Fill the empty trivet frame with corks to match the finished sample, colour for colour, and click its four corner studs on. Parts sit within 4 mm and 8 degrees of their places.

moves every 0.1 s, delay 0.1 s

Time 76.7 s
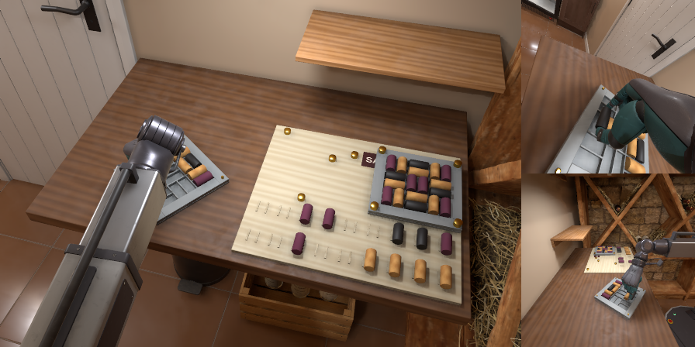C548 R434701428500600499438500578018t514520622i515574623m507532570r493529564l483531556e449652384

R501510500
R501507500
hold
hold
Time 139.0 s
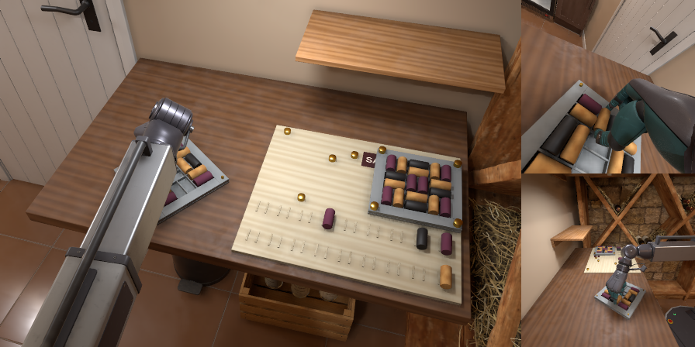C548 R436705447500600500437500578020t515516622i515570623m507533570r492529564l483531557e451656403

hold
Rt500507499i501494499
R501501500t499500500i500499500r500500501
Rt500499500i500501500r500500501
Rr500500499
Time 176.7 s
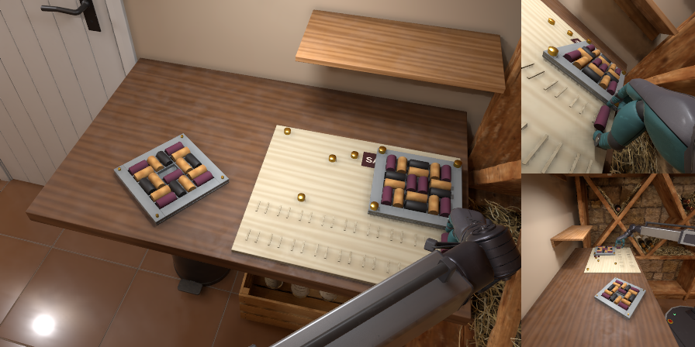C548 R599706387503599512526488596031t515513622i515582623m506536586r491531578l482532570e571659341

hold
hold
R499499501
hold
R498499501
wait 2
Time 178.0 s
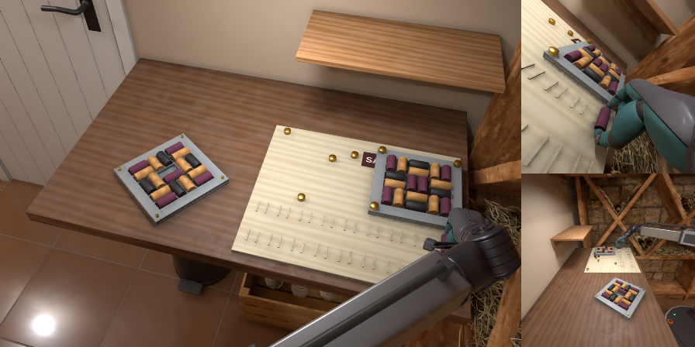C548 R598706387503599512526488596023t515517622i515574623m506536586r491531578l482532570e571660341

Rt501502499i501496500m500500499r500499498l501500499
Rt501507498i502491499m500498496r500499496l502500497
R499498501t501511498i502489498l502499496
R499489501t501513498i501488498m500498496r500499496l502499496
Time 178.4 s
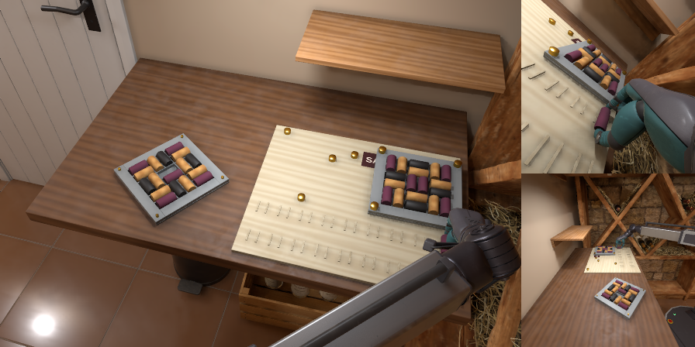C548 R598706387503599512526488596022t515517622i516573623m506536585r491531577l482532569e571660341

R497479502500501500500t501515497i501487498m500498496r500499496l502499496
R487473506499503500500m500499496r500499496l501499496
R474472510499505501500m500499496r500499496l501499496
R460480515499505501500m501499496r500499496l501500497
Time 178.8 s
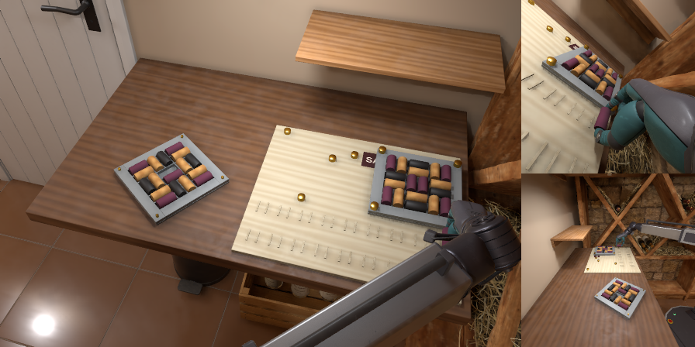C548 R596698388503599511528488595020t515518622i516572623m506533580r492530573l484530563e568653342

R451489518499505500500i501486498m501499496r500499496l501500497
R446496520499506500500m500499496r500499496
R447499520499506501500t500513498m500499496r500499496
R447500520499505501500m500499496r500500496l500501499
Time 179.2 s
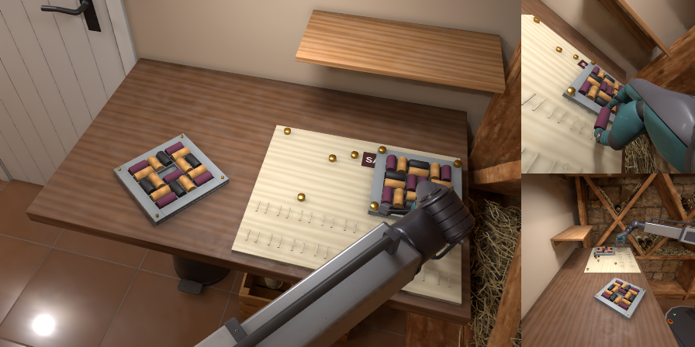C548 R580693393504599510535489593019t515518622i515572623m507532576r492529570l484530560e548648348

R447500519498505501500
R446500519498505501500
R446500520499506501500t501514497i501488498m500501498r500500497l500501499
R447500520499506501500
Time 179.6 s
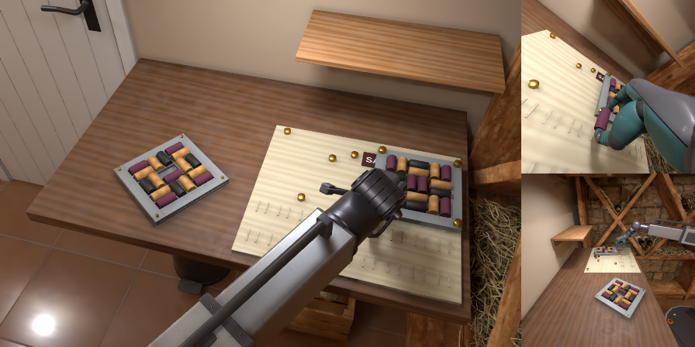C548 R557693401503600508542491590019t515517622i515571623m507531572r492528567l484530558e526647355

R447500520499505501500
R448500519499505501500
R447500519499505501500
R447500520499505501500
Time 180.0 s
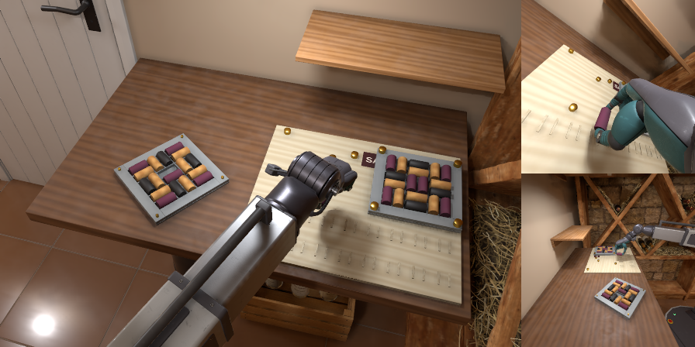C548 R532693410503600506551493586019t515518622i515572623m507532570r492528565l483531556e504647362

R447500520499506501500
R447501519499506501500
R448501519498505501500
R447500520498505501500
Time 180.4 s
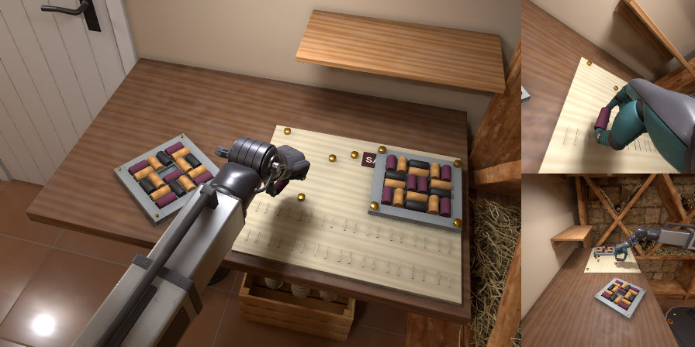C548 R509693418503600505558494581019t515518622i515572623m507532570r492528565l483531556e483647369

R448500519499505501500
R447501519499506501500
R448501519499506501500
R447500520499505501500
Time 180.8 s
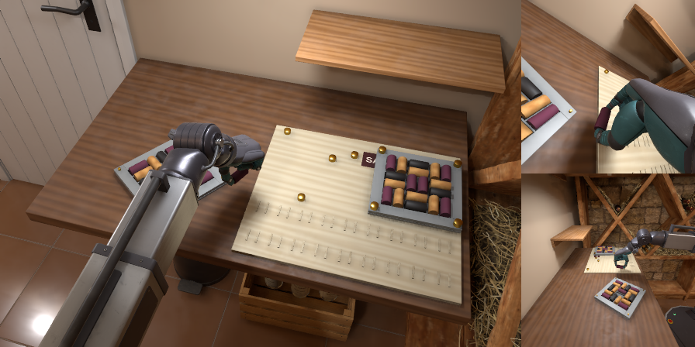C548 R486693426502600503565496576019t515518622i515572623m507532570r492528565l483531556e462646378

R448500519499505501500
R448501519499505502500
R448503519499506502500
R453505517499506501500
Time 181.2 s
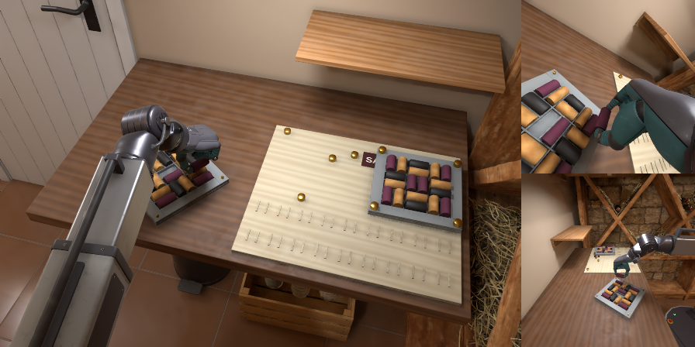C548 R464693434501600502571498570019t515518622i515572623m507532570r492528565l483531556e442646387

R461507515499505501500
R474509510499504501500
R486509506499503501500
R494506503
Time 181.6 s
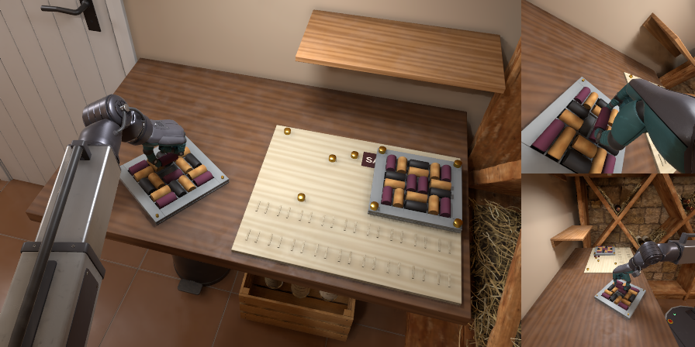C548 R447696440500600500577500564019t515518622i515572623m507532570r492528565l483531556e427648394

R499503501
R501501500500500500500
R501500500
hold
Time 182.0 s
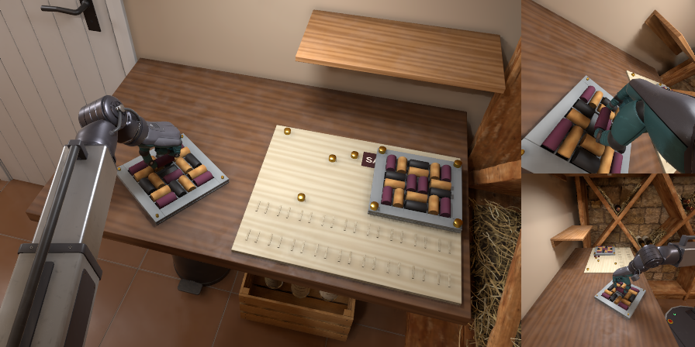C548 R445697441500600500578500563019t515518622i515572623m507532570r492528565l483531556e426649396

R501505500
R502509500
R502510500
R501509500
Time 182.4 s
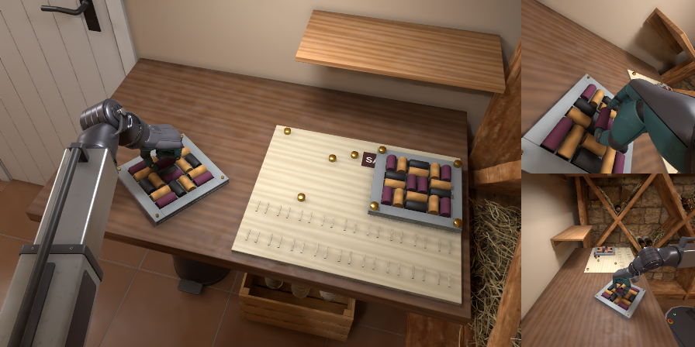C548 R445700441500600500578500563019t515518622i515572623m507532570r492528565l483531556e426651395

R500507500
R500504500
R501502501
R501501501
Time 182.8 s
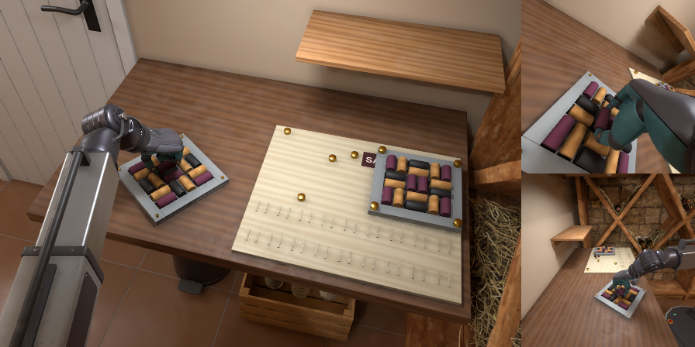C548 R445702441500600500578500563019t515518622i515572623m507532570r492528565l483531556e426653395

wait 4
R502501500
hold
R501500500
hold
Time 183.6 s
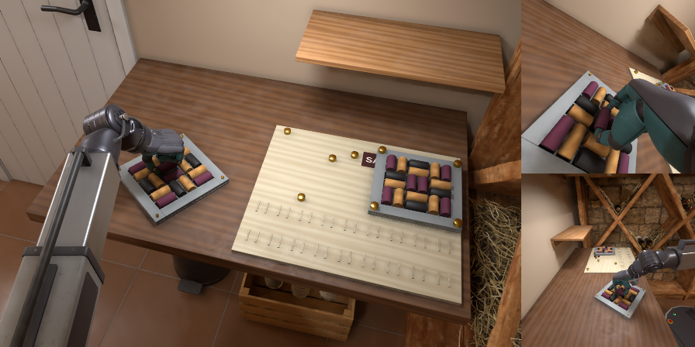C548 R446703441500600500578500563019t515518622i515572623m507532570r492528565l483531556e426654395

hold
R501501500t500510498i502490499
Rt500504500i501497500
Rt500499500i500501500r500500499
Rr500500499
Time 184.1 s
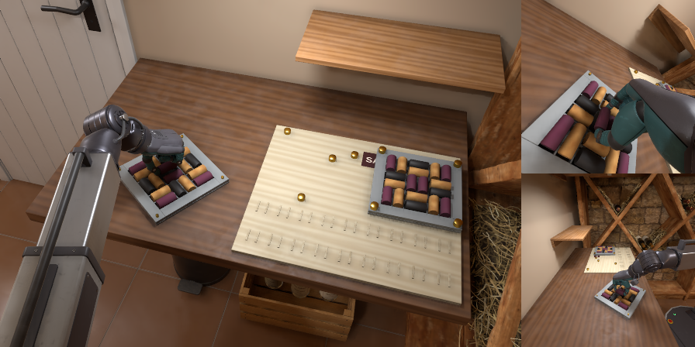C548 R446703440500600500578500563020t514517622i515573623m507532570r492528565l483531556e426654395

Rt500499500i499500500r499500500
Rt500499500i499501500r499500500
Rt500496500i500503500r501500500
R500499500t500492500i500509500m500500504r500500503l500499504
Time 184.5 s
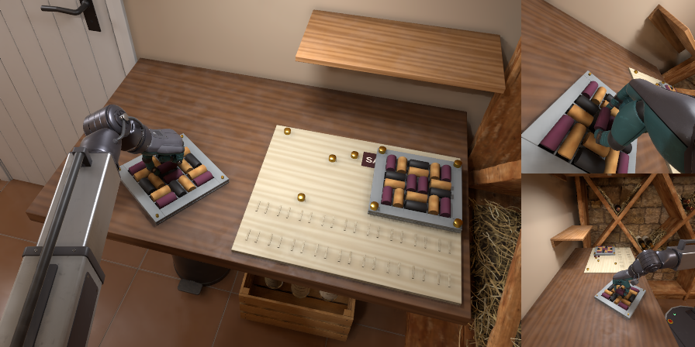C548 R446703440500600500578500563022t514516622i514574623m507532570r492528565l483531556e426654395

R500490501t501488499i501514499m500501507r500501505l499500505
R500480501t501486499i501513499m499502512r499501505l499500510
R500474500t500493500i500506500m499502511r500501503l500500506
R501475500t500501501i500501500m499503508r500501503l500500503
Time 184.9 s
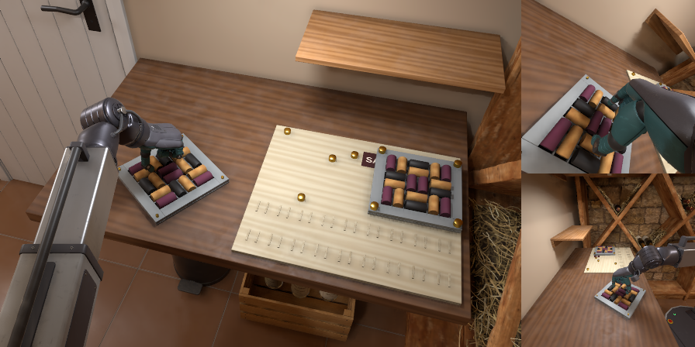C548 R446698441500600500578500563039t515506621i515586623m507533577r492529570l482531561e426650395

R501485500t500504501m500502505r500501503l501500504
Rt500504500r500501503l500500504
R500500501m500501502r500501503
Rr499501503l500501502
Rl500501502
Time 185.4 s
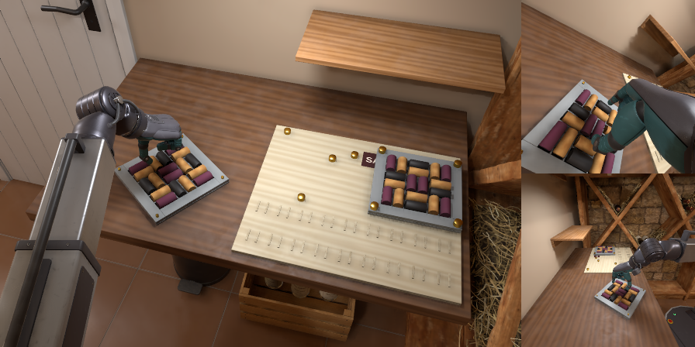C548 R446692440500600500578500563039t515507622i515587622m506536586r492530575l482530567e426644395

hold
Rt500499500m500500501r500500501
Rt500496501i502505500m499505508
Rt500489501i503510498m498521527
Rt500485500i506514497m498550535l500501501
Rt500486499i506512497m501557527
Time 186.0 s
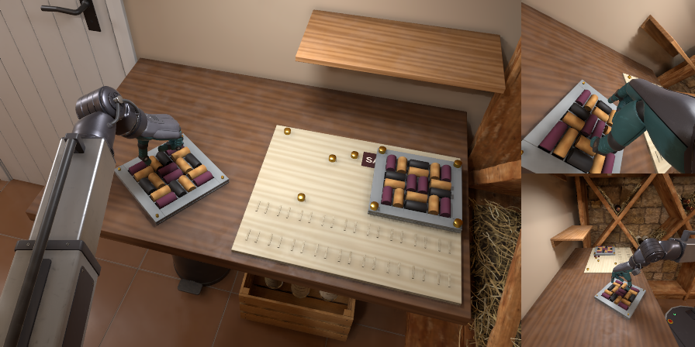C548 R446692441500600500578500563054t515501623i518594621m505547604r491531578l482531569e426644395

Ri505507498m502544511l500501501
Ri503503499m502525501
Rm501512499
hold
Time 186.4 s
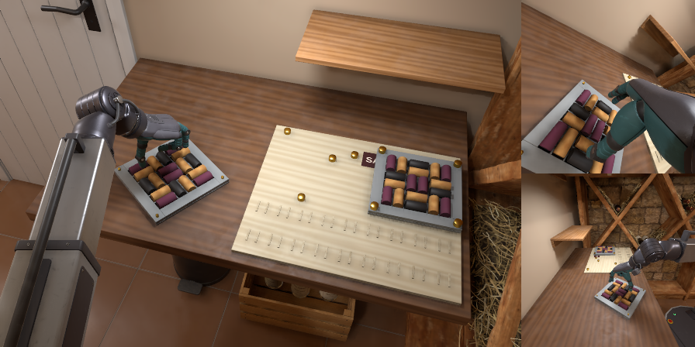C548 R446692441500600500578500563093t515490622i523603619m506601623r491531578l482532570e426644395

B503497500
Rm500501500 B512490500
B523483501
B526481501
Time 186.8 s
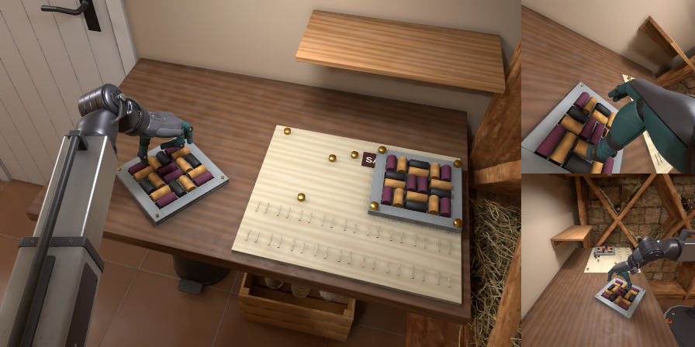C548 R448691443500600500578500563093t515490622i524604619m506605623r491531578l482532570e428644397

B519486500
hold
hold
hold
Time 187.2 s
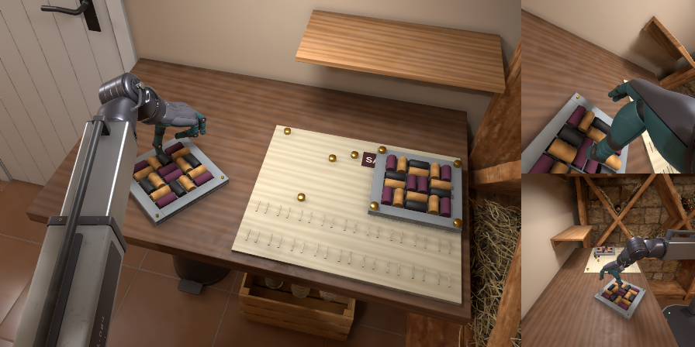C548 R453692451500600500577501563093t515490622i524604619m506605623r491531578l482532570e433644405

hold
hold
R510501504500497500500t500504500i500498501m500497500
R520501508500494500500t500507500i500494502m500493500
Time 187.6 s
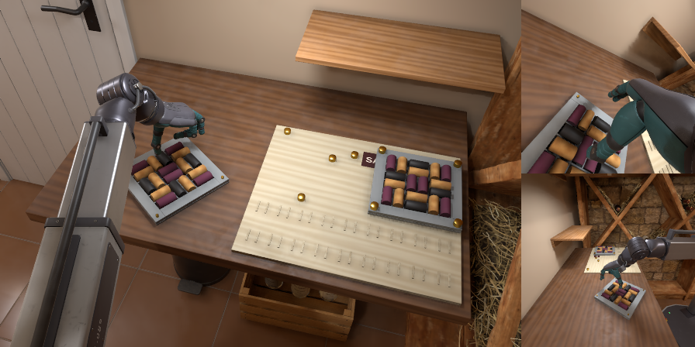C548 R453692450500600500577500563093t515490622i524604619m506605623r491531578l482532570e433644405

R531502512500492500500t500510500i500492502m500490500
R539502515500492500500t500511500i500490502m500489500
R545502517500491500500t500511500i500491502m500489500
R548503518501491500500t500512500i500493502m500489500
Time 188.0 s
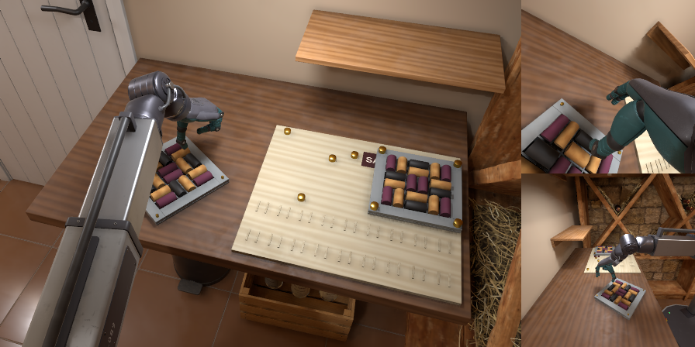C548 R467692456500600499569501572077t515502622i524594621m506594623r491531578l482532570e445645408

R550503518501491500500t500510500i500492501m500489500
R550503519501491500500t500508500i500491500m500489500
R549502519501491500500t500506500i500489500m500489500
R549502519500491500500t500505500i500489500m500495500
